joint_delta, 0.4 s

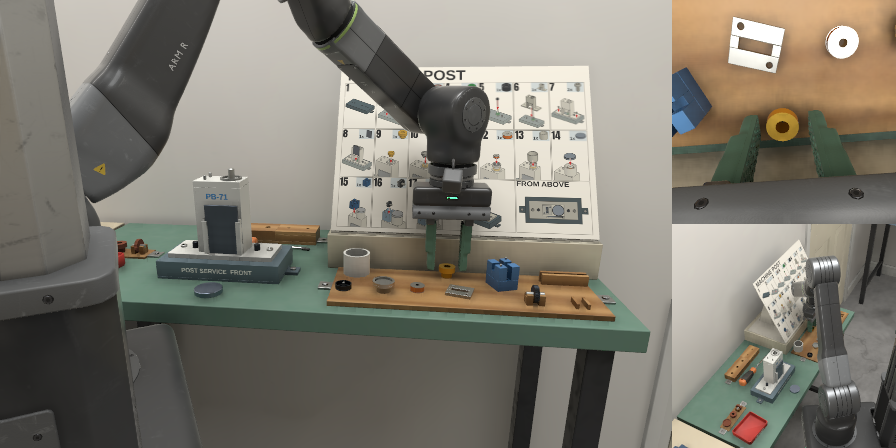R joints 81 44 81 0 54 -49, 81 -534 34, 0 0 -100, 52 85 0, 37. Torso joints 384. Camera -490 -96 303, 88 -39 -28, -40 -91 -1

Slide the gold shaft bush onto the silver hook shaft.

R500501500500499500478
